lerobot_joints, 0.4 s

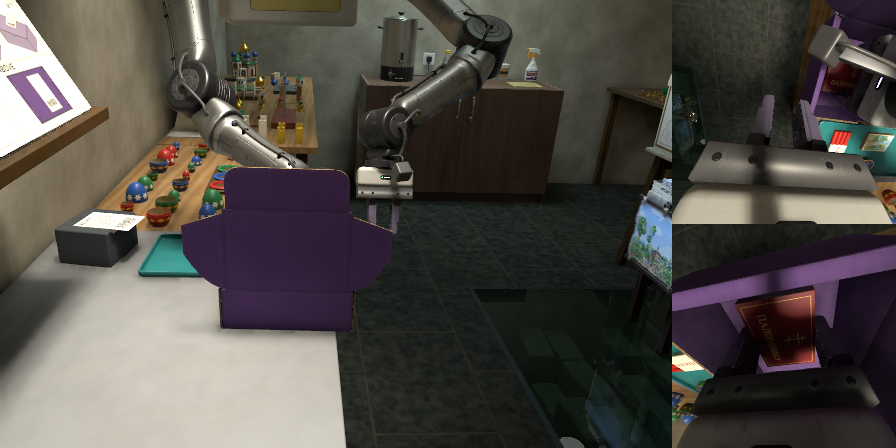R joints 41 5 -50 45 34 -75 -41, 572 -102 866, -1 0 -100, 95 -32 -1, 67. L joints 62 18 -98 79 48 -58 57, 560 33 959, 32 -11 -94, -32 -95 0, 26. Torso joints 564. Base. Camera 1389 -351 1340, -87 31 -38, 32 95 4
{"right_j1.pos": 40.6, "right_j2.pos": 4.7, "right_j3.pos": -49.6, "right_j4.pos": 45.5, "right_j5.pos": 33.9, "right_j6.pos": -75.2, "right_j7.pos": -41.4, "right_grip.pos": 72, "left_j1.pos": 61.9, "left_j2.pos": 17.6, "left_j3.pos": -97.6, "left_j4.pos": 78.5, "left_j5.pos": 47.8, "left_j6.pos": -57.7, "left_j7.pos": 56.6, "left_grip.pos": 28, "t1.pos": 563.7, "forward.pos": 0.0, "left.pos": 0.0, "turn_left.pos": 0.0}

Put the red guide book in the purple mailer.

{"right_j1.pos": 41.7, "right_j2.pos": 1.2, "right_j3.pos": -49.6, "right_j4.pos": 34.9, "right_j5.pos": 33.5, "right_j6.pos": -68.3, "right_j7.pos": -44.6, "right_grip.pos": 88, "left_j1.pos": 61.9, "left_j2.pos": 17.6, "left_j3.pos": -97.6, "left_j4.pos": 78.5, "left_j5.pos": 47.9, "left_j6.pos": -57.7, "left_j7.pos": 56.6, "left_grip.pos": 28, "t1.pos": 563.7, "forward.pos": 0.0, "left.pos": 0.0, "turn_left.pos": 0.0}
